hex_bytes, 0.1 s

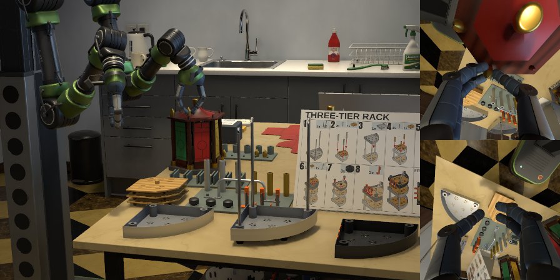R -273 376 1881, 0 100 0, -22 0 98, 19, tips 0 -18 145, 12 18 147, -12 17 146. L -78 412 2247, -7 100 0, 99 7 13, 6, tips 0 11 145, 12 -11 146, -12 -12 146. Base. Camera 639, -1 22 97, 100 2 0

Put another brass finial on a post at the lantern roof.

800800800800800800D9E800800800800800800800800800800800816800800800FFF800800800800800800800800800800800800
